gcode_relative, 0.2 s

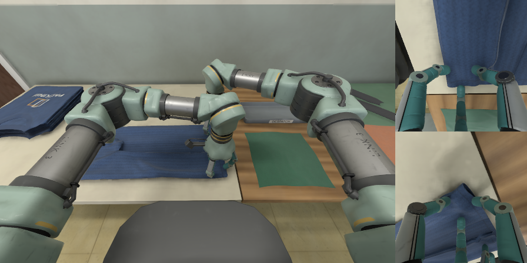R 584 -61 829, 0 0 -100, -87 -49 0, 48, tips 0 -32 147, 28 16 146, -28 16 147. L 396 -65 828, 0 0 -100, 87 49 0, 47, tips 0 31 147, 27 -16 146, -27 -16 147. Base. Head 0 45. Camera 108 -1 1285, 70 0 -71, 0 -100 0

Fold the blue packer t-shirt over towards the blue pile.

T1 G91 G1 X-0.3 Y0.6 Z-4.3 A0.0 B0.0 C0.3 S47.7
T2 G91 G1 X-0.1 Y0.4 Z-3.3
